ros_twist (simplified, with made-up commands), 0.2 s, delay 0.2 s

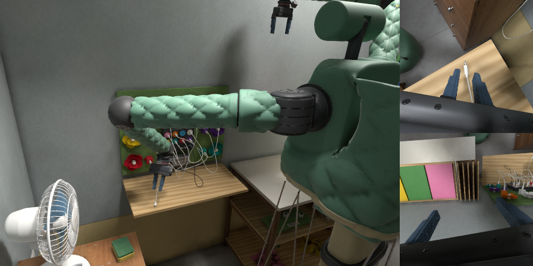R 660 -337 884, 0 0 -100, 0 100 0, 110. L 668 408 100, -27 35 -90, 80 60 -1, 25. Base. Camera -402 910 906, 76 -53 -38, -56 -83 5

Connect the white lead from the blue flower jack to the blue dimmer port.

right_twist: {linear: {x: 0.001, y: -0.002, z: -0.001}, angular: {x: 0.00, y: 0.00, z: 0.00}}
right_gripper: {position: 0.110}
left_twist: {linear: {x: 0.007, y: 0.014, z: -0.072}, angular: {x: 0.17, y: 0.22, z: 0.50}}
left_gripper: {position: 0.025}
cmd_vel: {linear: {x: 0.000, y: 0.000}, angular: {z: 0.00}}
